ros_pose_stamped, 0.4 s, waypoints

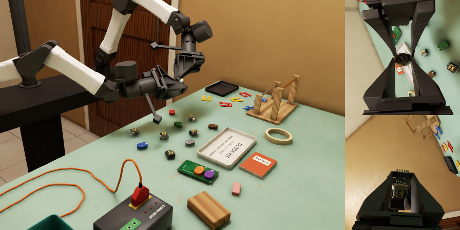R 570 255 156, 39 91 11, -52 32 -79, 35. L 532 275 192, 55 -57 -61, -52 33 -79, 30. Camera 1176 -514 546, -57 69 -45, 75 66 6
right_pose: {position: {x: 0.5697, y: 0.2551, z: 0.1558}, orientation: {x: -0.577, y: 0.335, z: 0.089, w: 0.740}}
right_gripper: {position: 0.0349}
left_pose: {position: {x: 0.5324, y: 0.2752, z: 0.1916}, orientation: {x: -0.396, y: 0.804, z: -0.423, w: 0.136}}
left_gripper: {position: 0.0296}

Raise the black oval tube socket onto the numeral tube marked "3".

right_pose: {position: {x: 0.5690, y: 0.2557, z: 0.1550}, orientation: {x: -0.572, y: 0.342, z: 0.099, w: 0.739}}
right_gripper: {position: 0.0249}
left_pose: {position: {x: 0.5342, y: 0.2757, z: 0.1879}, orientation: {x: -0.406, y: 0.805, z: -0.410, w: 0.138}}
left_gripper: {position: 0.0196}
